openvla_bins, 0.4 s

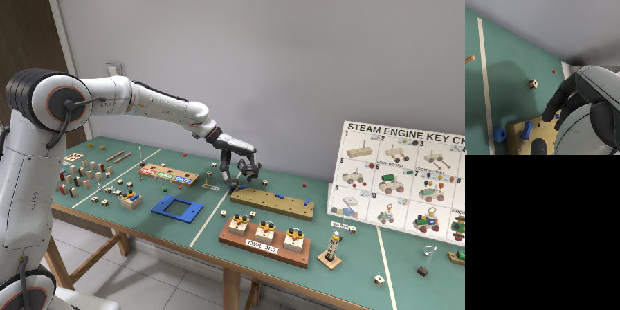R 41 103 867, 18 98 4, 93 -19 32, 16, tips 24 40 155, 25 93 156, 9 62 105, -14 56 93, -30 55 84. Camera 530, 2 -89 -45

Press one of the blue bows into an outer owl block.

129 128 126 196 118 147 29 128 128 128 128 128 128 128 128 129 128 128 128 128 128 128
